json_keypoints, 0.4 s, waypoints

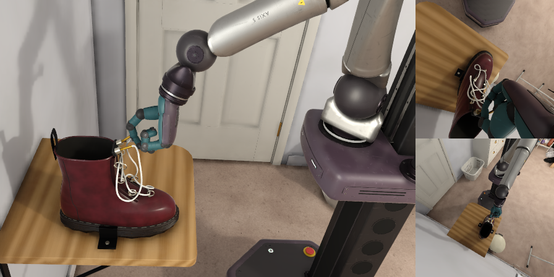R 580 132 233, 87 1 -50, -48 25 -84, 0, tips 18 40 105, 20 50 106, 7 45 63, -10 43 56, -22 42 51. Base. Camera 507 815 748, -10 -80 -59, -99 5 11
{"arm": {"points": [476.3, 130.7, 292.7, 585.1, 129.2, 241.1, 575.4, 134.2, 224.4], "thumb": [17.6, 39.9, 105.1], "index": [19.6, 50.0, 106.3], "middle": [6.6, 44.7, 62.6], "ring": [-10.0, 43.1, 55.8], "little": [-21.8, 41.7, 51.1]}, "base": [0.0, 0.0, 0.000]}

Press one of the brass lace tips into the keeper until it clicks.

{"arm": {"points": [481.7, 129.9, 288.6, 590.2, 128.6, 236.4, 580.2, 133.7, 219.5], "thumb": [18.3, 45.7, 103.3], "index": [20.3, 45.0, 104.2], "middle": [6.6, 44.7, 63.0], "ring": [-10.3, 42.7, 55.7], "little": [-21.2, 40.9, 51.8]}, "base": [0.3, -0.1, 0.000]}
